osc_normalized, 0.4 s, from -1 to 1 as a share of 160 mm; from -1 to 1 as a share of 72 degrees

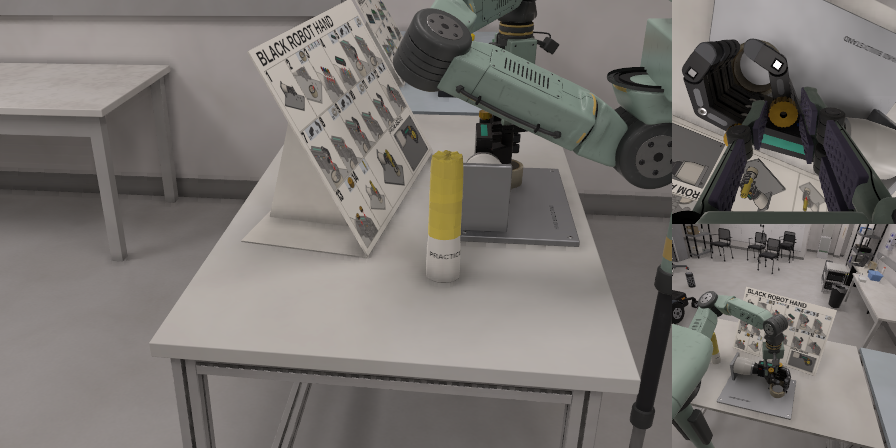R 411 -296 177, 0 0 -100, -34 94 0, 30. Base. Camera 512 1155 609, 15 -89 -43, -99 -16 -2

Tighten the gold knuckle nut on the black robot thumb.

[0.002, 0.001, 0.001, -0.007, -0.004, 0.628, 0.50, 0.000, 0.000, 0.000]
